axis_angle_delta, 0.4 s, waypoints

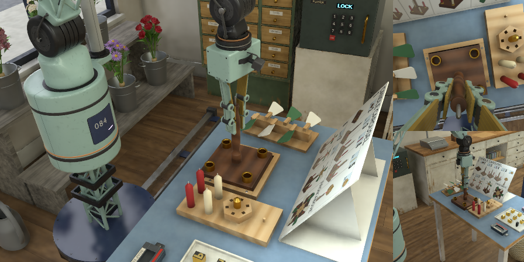R 698 -23 1013, 0 0 -100, -29 -96 0, 24. Camera 1117 -873 1666, -44 68 -58, 86 50 -7

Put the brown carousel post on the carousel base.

position: 0.0 0.0 1.0; rotation: 0.15 -0.97 -0.19 0.1; gripper: 1.4
